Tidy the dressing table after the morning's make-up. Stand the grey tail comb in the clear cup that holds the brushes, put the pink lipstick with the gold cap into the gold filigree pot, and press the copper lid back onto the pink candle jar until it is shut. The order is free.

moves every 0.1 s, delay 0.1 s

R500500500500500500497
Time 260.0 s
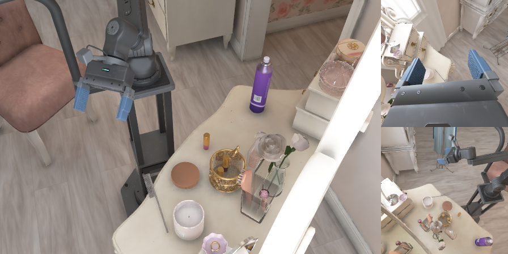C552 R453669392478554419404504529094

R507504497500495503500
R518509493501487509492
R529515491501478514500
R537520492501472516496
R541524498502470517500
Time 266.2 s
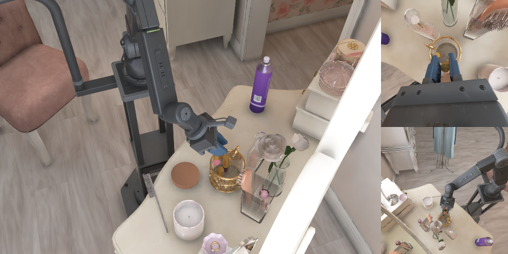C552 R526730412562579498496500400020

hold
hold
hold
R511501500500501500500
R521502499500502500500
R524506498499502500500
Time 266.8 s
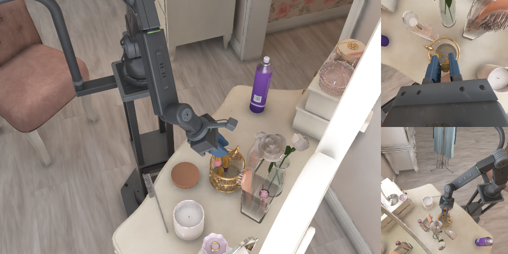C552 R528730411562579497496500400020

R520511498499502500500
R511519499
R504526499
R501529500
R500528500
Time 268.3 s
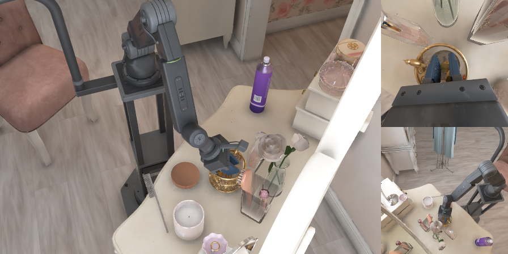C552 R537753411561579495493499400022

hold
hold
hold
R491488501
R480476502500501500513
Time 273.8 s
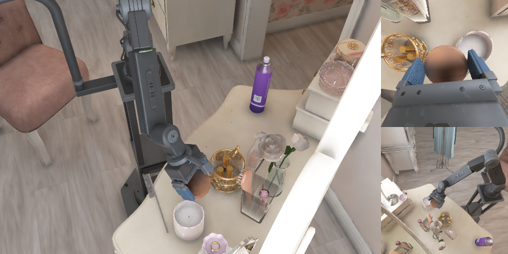C552 R510741389544587476451500413091

R490500472497500494500
R487500464496500492500
R487501463495501491500
R490506472495501493500
R495511483497500495500
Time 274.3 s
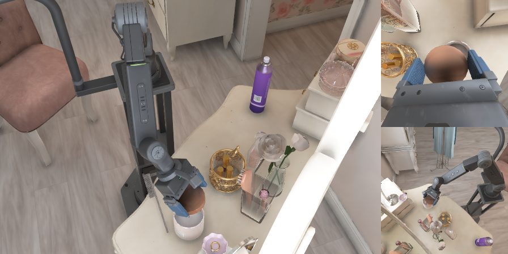C552 R504742374554579470451500413091

R499512493
R501510498
R502505499
R503502499
R504501498500500501500
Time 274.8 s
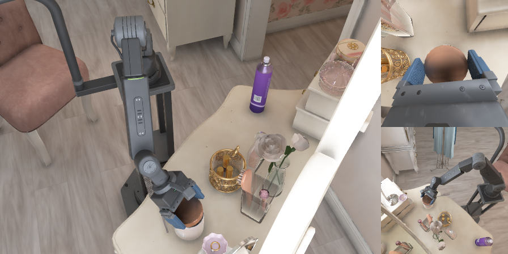C552 R504746371556577469451500413091

R505501498501500503500
R504503498504500507500
R502505498506500510500
R500507499505500509500
R499508500503500506500
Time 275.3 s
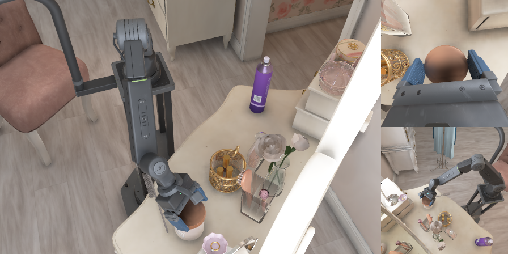C552 R506748370549583473451500413091

R500509500
R500509500
R500508500
R500509500
R500510500
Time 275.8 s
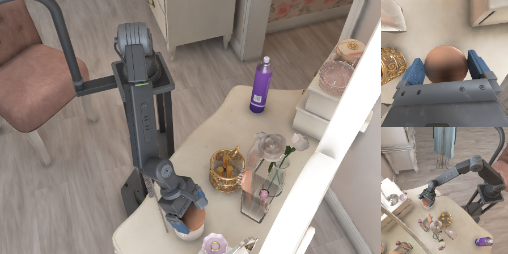C552 R506751370544586475451500413091

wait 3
R500505500500500500500
R500502500500500500510
hold
R499500500
R494490502500501499500
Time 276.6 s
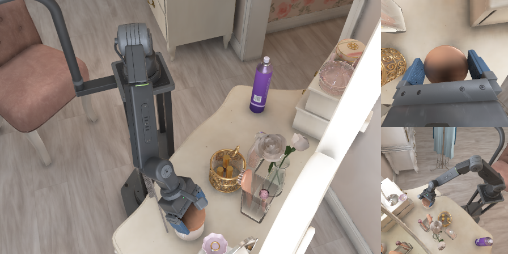C552 R506751370544586475451500413093

R489479503500503498497
R484476497499511494500
R480480489498519490493
R476486483498525488500
R471492480499529487496
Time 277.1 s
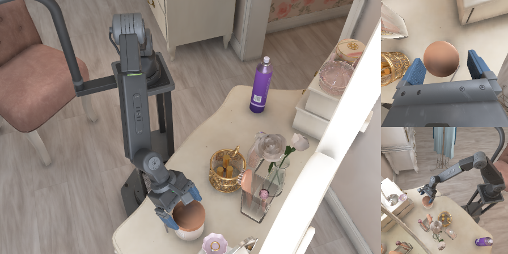C552 R500743368547582467438504422087

R465497482500532487500
R460500486500533488496
R456504492502533489500
R452508498504533490497
R451512506505534491500
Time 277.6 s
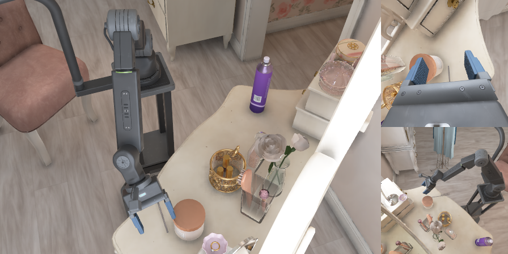C552 R478742360536572440407524474076

R452515513506534491496
R454518520508533491500
R457520526510532491496
R462522532511531491500
R467523536511530490496
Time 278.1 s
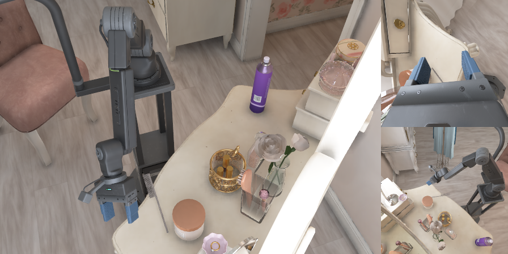C552 R455750368512576437412538529068

R473523541512530489500
R479523545512530489497
R487523547513530488500
R494521547513529486495
R499517540510525487500
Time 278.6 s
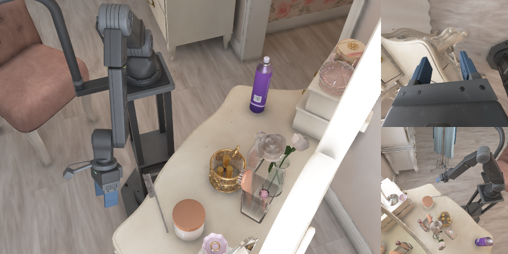C552 R442762390498588453451540578061

R502513532508520489500
R504510528507517490500
R508509528506517488496
R514509530506521486500
R518509531507524484496
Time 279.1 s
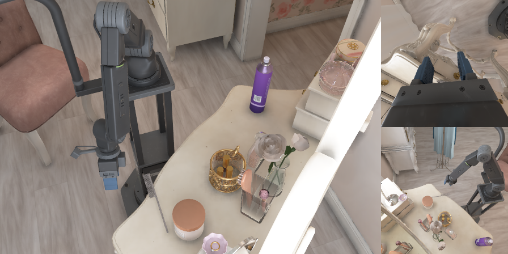C552 R443769408501595468493532594052

R523507530507527482500
R527504526506529480496
R529501519504530480500
R529498511502531480496
R521498504501525485500
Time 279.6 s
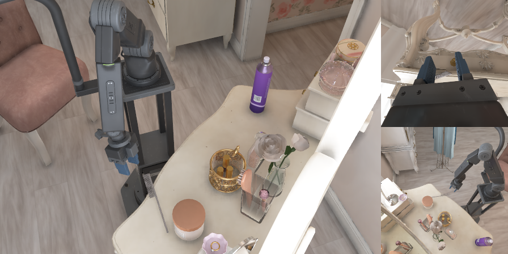C552 R457771423520594473554513583040

R509499500500512493500
hold
hold
R502500499500504498494
R504499497499508496500
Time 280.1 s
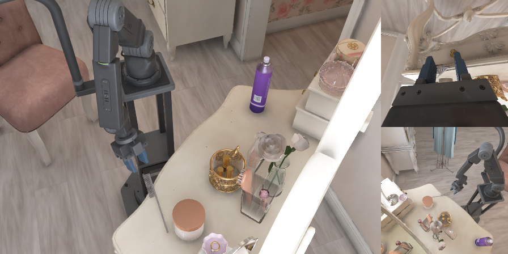C552 R461771423525592469568506573040

R505499496499510495500
R504499496498510495500
R504499496498510495500
R505499496499510495500
R505499496499510495500
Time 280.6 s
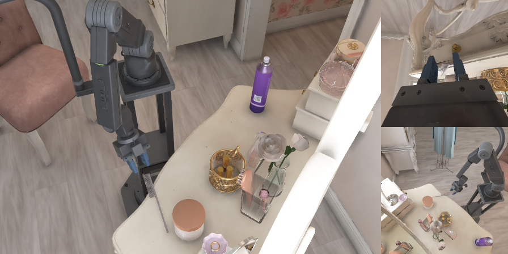C552 R463770421526589463580502560034

R505499496498511495497
R504498496498511495500
R504498496499510495500
R504499495499510495500
R505500495499510496500
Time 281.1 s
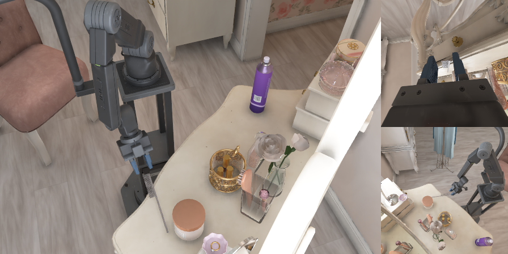C552 R466770419526585455591494542031

R504502495499508497500
R504506495499505498500
R504510494
R504510493
R502507496
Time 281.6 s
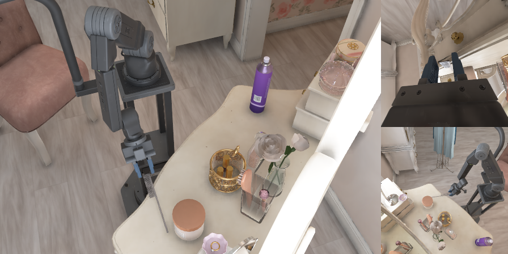C552 R468772416525584451594491533031

hold
hold
R500500500500500500482
hold
hold
hold
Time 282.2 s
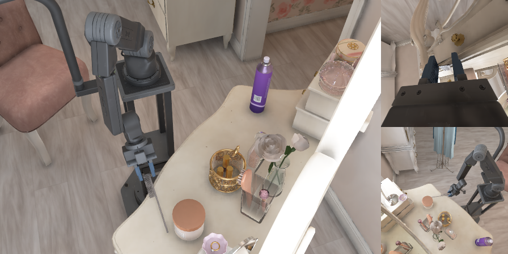C552 R469774415525584451594491533026

hold
hold
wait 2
R500486493
R501472485500501499500
R502462480499506495500
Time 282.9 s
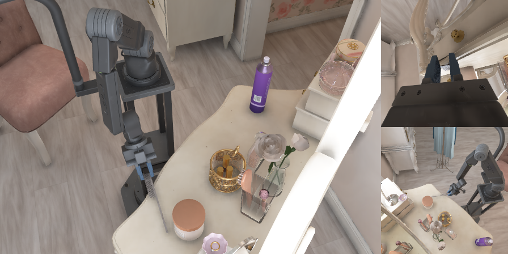C552 R469768412525583451594491532022

R503457478498512489500
R505454478498518483500
R507454479498523478500
R510454481498524475500
R512453484498522473500
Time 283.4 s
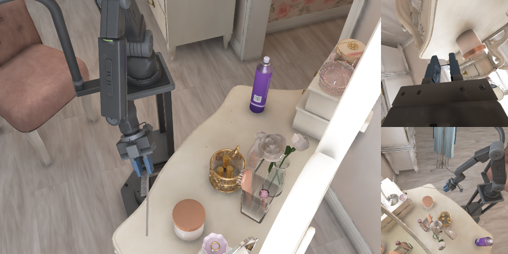C552 R472746402531574440594465505022

R514451487499519472500
R516450488501517472500
R518450490502515471500
R519450491503514471500
R521450493504512470500
